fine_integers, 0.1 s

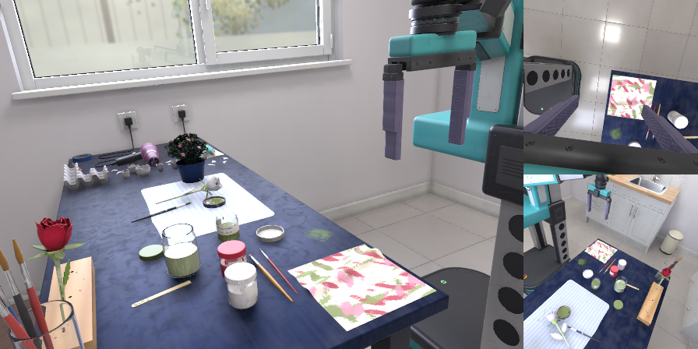R -206 557 252, 0 0 -100, 0 100 0, 128. Camera -620 1025 410, 87 -37 -32, -41 -91 -8
-20571,55674,25162,-1,31413,-1,12800

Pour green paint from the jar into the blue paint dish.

-20571,55674,25162,-1,31413,-1,12800
